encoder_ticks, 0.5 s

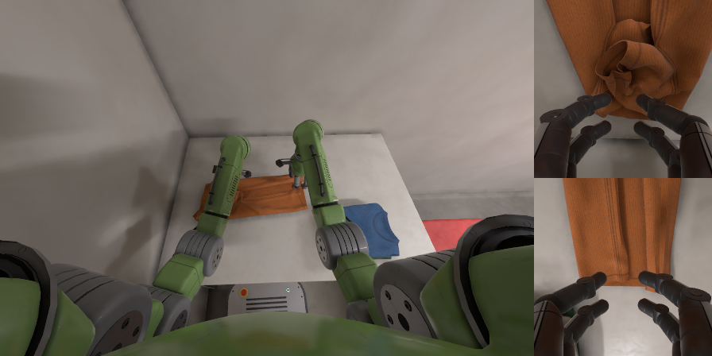R joints -7 -13 68 54 53 -139 56, 502 -145 110, 0 0 -100, 100 8 0, 35, tips 19 -25 146, 18 25 146, -18 26 147, -18 -26 147. L joints -17 -1 43 65 99 145 130, 503 166 79, 0 38 -93, -100 1 0, 27, tips 18 22 147, 18 -21 147, -18 -21 147, -18 21 147. Torso joints 723. Base. Head -3 58. Camera 102 -4 775, 53 -3 -85, -5 -100 0
1966,1905,2819,2657,2656,463,2688,35,19,-25,146,18,25,146,-18,26,147,-18,-26,147,1858,2037,2533,2789,3175,3701,3532,27,18,22,147,18,-21,147,-18,-21,147,-18,21,147,723,0,0,2048,2014,2707

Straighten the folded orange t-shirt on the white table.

1966,1905,2819,2657,2656,463,2688,35,19,-26,146,18,25,146,-18,25,147,-18,-25,147,1858,2037,2494,2810,3207,3665,3568,21,18,18,145,18,-16,145,-18,-16,145,-18,16,145,723,0,0,2048,2015,2707
